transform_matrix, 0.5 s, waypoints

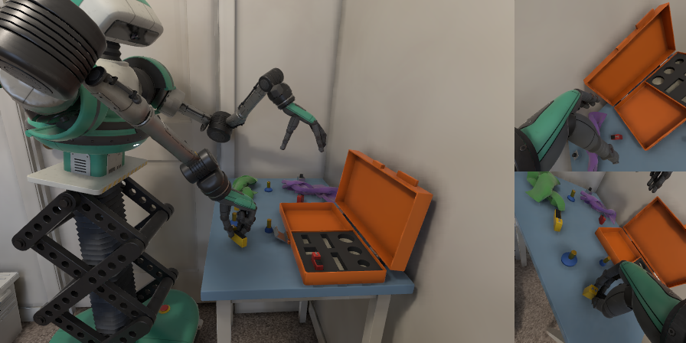R 416 -124 800, -1 0 -100, 76 65 -1, 11, tips 15 33 124, 23 58 125, 6 59 125, -10 41 58, -21 40 53. L 588 98 977, 0 0 -100, -100 0 0, 96, tips 15 12 123, 21 -106 124, 4 -106 125, -13 -107 122, -28 -104 102. Base. Camera 509 -767 1175, -6 95 -31, 100 8 3
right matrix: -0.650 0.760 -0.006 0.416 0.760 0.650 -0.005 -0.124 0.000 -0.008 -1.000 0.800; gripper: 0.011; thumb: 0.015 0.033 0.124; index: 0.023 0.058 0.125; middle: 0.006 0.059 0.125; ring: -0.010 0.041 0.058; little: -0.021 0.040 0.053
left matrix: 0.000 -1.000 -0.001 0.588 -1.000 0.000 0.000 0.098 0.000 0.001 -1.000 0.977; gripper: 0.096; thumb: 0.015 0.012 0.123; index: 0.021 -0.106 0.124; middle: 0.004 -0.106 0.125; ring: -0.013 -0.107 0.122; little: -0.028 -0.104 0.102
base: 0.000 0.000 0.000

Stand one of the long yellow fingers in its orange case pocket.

right matrix: -0.578 0.816 -0.011 0.458 0.816 0.578 -0.001 -0.136 0.006 -0.010 -1.000 0.842; gripper: 0.000; thumb: 0.016 0.047 0.120; index: 0.022 0.051 0.123; middle: 0.005 0.053 0.122; ring: -0.010 0.042 0.056; little: -0.022 0.041 0.051
left matrix: 0.001 -1.000 -0.001 0.588 -1.000 -0.001 0.000 0.098 0.000 0.001 -1.000 0.977
